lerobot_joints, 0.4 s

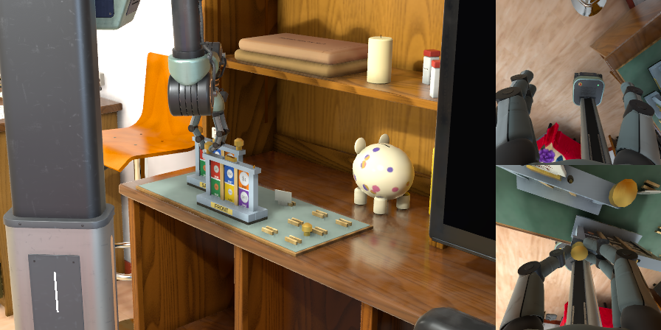R joints -2 2 104 2 -101 116, 404 -246 171, 0 0 -100, -43 -90 0, 15, tips 0 -17 145, 12 15 146, -12 16 146. L joints 37 -9 69 -8 -106 93, 599 164 285, 0 0 -100, 0 -100 0, 126, tips 0 75 145, 12 -74 147, -12 -74 147. Torso joints 945. Base. Camera -1648 -490 741, 95 7 -29, 7 -100 0
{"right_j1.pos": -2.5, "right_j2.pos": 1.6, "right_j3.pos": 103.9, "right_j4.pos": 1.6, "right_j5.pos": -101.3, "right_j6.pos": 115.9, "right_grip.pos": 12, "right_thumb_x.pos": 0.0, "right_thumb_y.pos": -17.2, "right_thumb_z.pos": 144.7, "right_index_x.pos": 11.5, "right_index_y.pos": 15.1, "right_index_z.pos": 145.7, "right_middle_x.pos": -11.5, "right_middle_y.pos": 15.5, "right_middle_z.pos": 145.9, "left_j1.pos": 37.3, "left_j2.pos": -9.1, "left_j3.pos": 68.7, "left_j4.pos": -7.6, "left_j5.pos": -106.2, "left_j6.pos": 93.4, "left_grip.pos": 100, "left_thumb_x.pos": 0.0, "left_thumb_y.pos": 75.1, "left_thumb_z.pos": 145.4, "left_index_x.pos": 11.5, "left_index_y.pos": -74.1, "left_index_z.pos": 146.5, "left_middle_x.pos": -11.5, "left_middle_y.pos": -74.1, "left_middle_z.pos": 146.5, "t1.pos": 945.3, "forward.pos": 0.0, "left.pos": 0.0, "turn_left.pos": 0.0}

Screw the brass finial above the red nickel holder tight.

{"right_j1.pos": -2.6, "right_j2.pos": 1.8, "right_j3.pos": 103.9, "right_j4.pos": 1.8, "right_j5.pos": -101.3, "right_j6.pos": 167.1, "right_grip.pos": 12, "right_thumb_x.pos": 0.0, "right_thumb_y.pos": -18.4, "right_thumb_z.pos": 144.7, "right_index_x.pos": 11.5, "right_index_y.pos": 16.1, "right_index_z.pos": 145.7, "right_middle_x.pos": -11.5, "right_middle_y.pos": 16.5, "right_middle_z.pos": 146.0, "left_j1.pos": 37.2, "left_j2.pos": -9.1, "left_j3.pos": 68.8, "left_j4.pos": -7.6, "left_j5.pos": -106.3, "left_j6.pos": 93.4, "left_grip.pos": 100, "left_thumb_x.pos": 0.0, "left_thumb_y.pos": 75.2, "left_thumb_z.pos": 145.4, "left_index_x.pos": 11.5, "left_index_y.pos": -74.1, "left_index_z.pos": 146.5, "left_middle_x.pos": -11.5, "left_middle_y.pos": -74.1, "left_middle_z.pos": 146.5, "t1.pos": 945.2, "forward.pos": 0.0, "left.pos": 0.1, "turn_left.pos": 0.0}
